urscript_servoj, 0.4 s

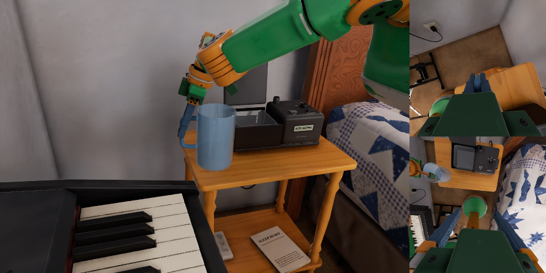R joints 122 6 -78 69 117 -114 73, 329 -13 1005, 0 0 -100, 0 -100 0, 80. L joints 49 35 -46 64 36 -89 92, 442 327 677, 8 30 -95, 97 -25 0, 12. Torso joints 665. Camera -235 458 1015, 86 -24 -46, -26 -96 2
servoj([2.1307, 0.0966, -1.3539, 1.2077, 2.0359, -1.9878, 1.2738]) # right
rq_move(0) # right
servoj([0.8544, 0.6163, -0.8072, 1.1155, 0.6214, -1.5593, 1.6017]) # left
rq_move(217) # left
set_torso([0.665])

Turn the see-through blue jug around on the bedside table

servoj([2.1305, 0.0981, -1.3537, 1.2112, 2.0361, -1.9870, 1.2754]) # right
servoj([0.7862, 0.6077, -0.6861, 1.1783, 0.5992, -1.7784, 2.0728]) # left
rq_move(255) # left
